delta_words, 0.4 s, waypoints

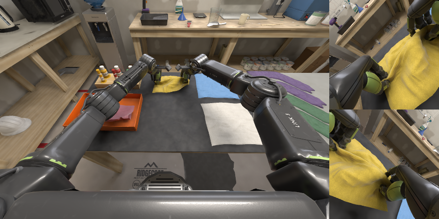R 131 477 606, -3 100 1, -19 -1 98, 0, tips 19 48 119, 20 84 127, 4 44 124, -13 63 121, -27 65 109. L -43 476 608, 1 100 2, -22 2 -98, 0, tips 16 -34 123, 22 -46 124, 5 -45 124, -12 -47 122, -28 -49 109. Base. Head 0 52. Camera 494, 0 79 61, 100 0 0

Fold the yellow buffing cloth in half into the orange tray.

R up 2 close 1t498501499i500500500m501498499r500501500l500501500 L up 2t501484494i497509496m500503499r500499500l500499500 B500500500 E500500
